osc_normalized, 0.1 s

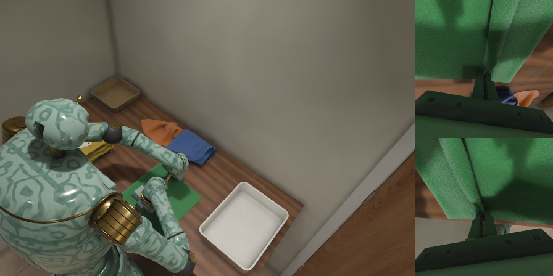R 263 -81 23, -17 33 -93, -1 -94 -33, 7. L 489 -66 24, 21 33 -92, 0 94 33, 4. Base. Camera -142 -610 1249, 57 34 -75, 61 -79 10

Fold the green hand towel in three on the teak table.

[-0.002, -0.018, 0.005, -0.036, 0.001, 0.006, 0.49, -0.002, -0.019, 0.002, -0.029, -0.002, 0.000, 0.50, 0.000, 0.000, 0.000]
